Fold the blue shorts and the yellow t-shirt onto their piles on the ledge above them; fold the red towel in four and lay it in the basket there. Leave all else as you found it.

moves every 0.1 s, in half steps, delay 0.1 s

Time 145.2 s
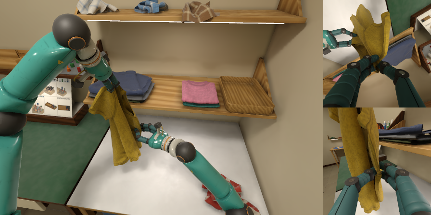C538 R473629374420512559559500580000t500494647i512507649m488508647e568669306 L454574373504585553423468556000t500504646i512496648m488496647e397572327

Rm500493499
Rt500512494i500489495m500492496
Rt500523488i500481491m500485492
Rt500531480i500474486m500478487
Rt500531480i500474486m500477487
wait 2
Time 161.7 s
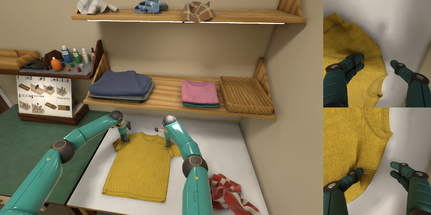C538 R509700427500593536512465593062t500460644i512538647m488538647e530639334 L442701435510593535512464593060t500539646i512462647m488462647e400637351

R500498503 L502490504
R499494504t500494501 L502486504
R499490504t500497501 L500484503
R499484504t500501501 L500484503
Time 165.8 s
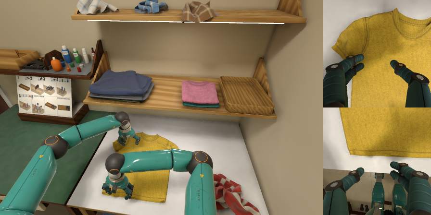C538 R450689335488599503599513491060t500461645i512538647m488538647e532633334 L450696412503598518600499491060t500539646i512462647m488462647e395630351

R495500493499502502500 L501500498
R500500500
hold
hold
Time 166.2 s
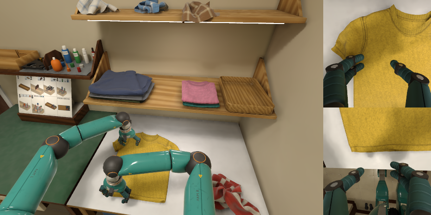C538 R449689333486599502598514487060t500461645i512538647m488538647e531634334 L450696412502599517599500487060t500539646i512462647m488462647e396630351

hold
R501500498 B501500500
R501500496 L499500494 B503501500
R500500490 L500502490 B505501500
R500500487 L500502487 B507501500
R502500481 L502502481 B509502500
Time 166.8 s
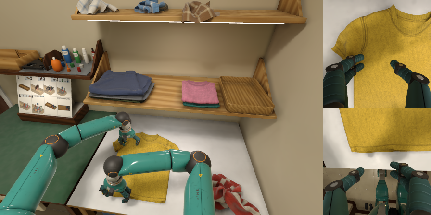C538 R449689333486599502598514487060t500461645i512538647m488538647e532634335 L450696412502598517599500487060t500539646i512462647m488462647e395630352

R502500478 L502500478 B511503500
R500500474 L501502477 B512503500
R502500473 L502502473 B514503500
R503500471 L503502471 B515503500
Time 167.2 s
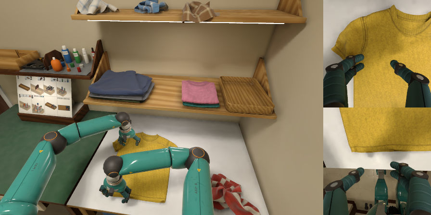C538 R449689333486599502598514487060t500461645i512538647m488538647e531634340 L450696412502598517599500487060t500539646i512462647m488462647e391629356

R503500471 L503500471 B515503500
R503500471 L501502470e484490497 B514504500
R503500471 L501500470e488488498 B513504500
R502500473 L502498473 B513503500
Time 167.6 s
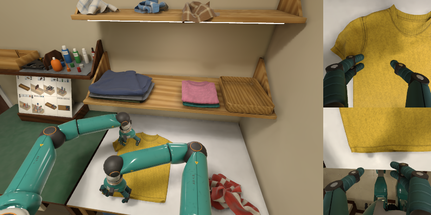C538 R449689333486599502598514487060t500461645i512538647m488538647e530634347 L450696412502598518599500487060t500539646i512462647m488462647e387628363

R502500476 L503500477 B512502500
R502500481 L502502481 B510502500
R501500486 L500500484 B507502500
R500500487 L499498489 B505501500
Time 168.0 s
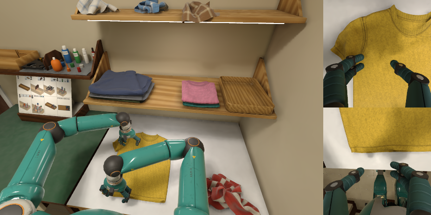C538 R449690333486599502598514487060t500461645i512538647m488538647e529634352 L450696412502598517599500487060t500539646i512462647m488462647e385626367

L501500493 B503501500
R501500498
hold
hold
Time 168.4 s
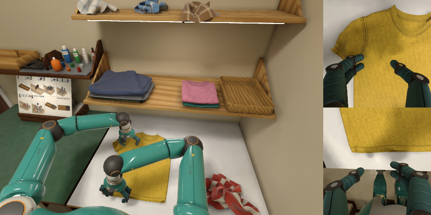C538 R449690333486599502598514487060t500461645i512538647m488538647e528634354 L450696412502598517599500487060t500539646i512462647m488462647e384626369

hold
hold
R494500511500500497500 L503500515
R489502520499500494500 L506500533
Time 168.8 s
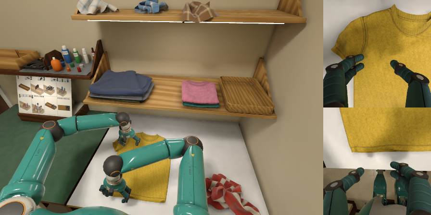C538 R449689333486599502598514487060t500461645i512538647m488538647e528634354 L450696412502598517599500487060t500539646i512462647m488462647e384626369

R485506524499500494500 L509500543499500502500
R484508526499500494500 L509502546
R484512529498500493500 L509502546500500503500
R483516527499500492500 L507504545
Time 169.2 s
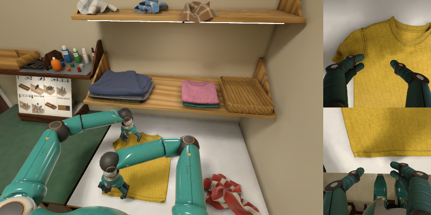C538 R446691338490600501599510487060t500461645i512538647m488538647e524634354 L451697421501599516599501487060t500539646i512462647m488462647e390628370

R485520524499500492500 L508504540
R489522522499500492500 L508506535500500503500
R492524519499500492500 L506508528
R493524515501500493500 L504510521
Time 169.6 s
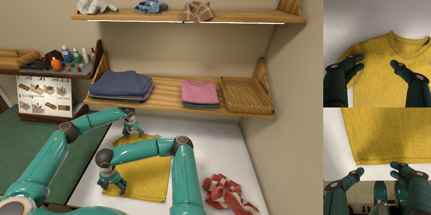C538 R443695344497600500599503487060t500461645i512538647m488538647e518635355 L453698429499599516599503487060t500539646i512462647m488462647e399630370

R497526510499500494500 L501514514502500501500
R499526507 L501518508
R501526506501500498500 L502522504
R500524503 L500522503
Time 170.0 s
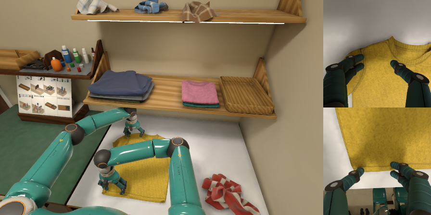C538 R442700346501600499599499487060t500461645i512538647m488538647e515637355 L453701433498599516599504487060t500539646i512462647m488462647e404633370

R500514500
R500504500 L500504500
hold
hold
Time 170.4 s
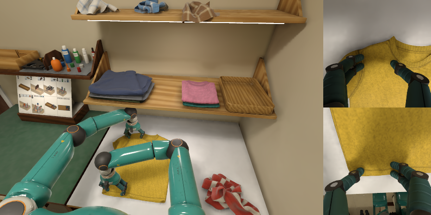C538 R442703347502600500599498487060t500461645i512538647m488538647e515639355 L453704433498599516599504487060t500539646i512462647m488462647e404634370

R501504506 L500504500
R502508510 L500506500
R502506507 L500506500
hold
